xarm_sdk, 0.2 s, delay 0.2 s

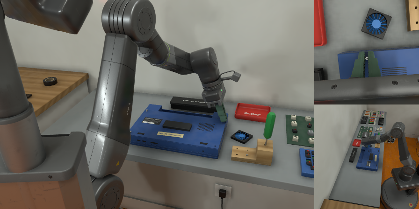R 436 -397 879, -11 -31 -95, -95 33 0, 6. Base. Camera -486 -192 1438, 88 3 -47, 0 -100 -5
arm.set_servo_cartesian([435.8, -397.4, 879.5, 179.8, -19.0, -109.0])
arm.set_gripper_position(45)
base.move(0.0, 0.0, 0.0)

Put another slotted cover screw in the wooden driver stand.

arm.set_servo_cartesian([424.7, -401.5, 914.0, 179.7, -19.0, -109.0])
arm.set_gripper_position(49)
base.move(0.1, 0.2, 0.0)
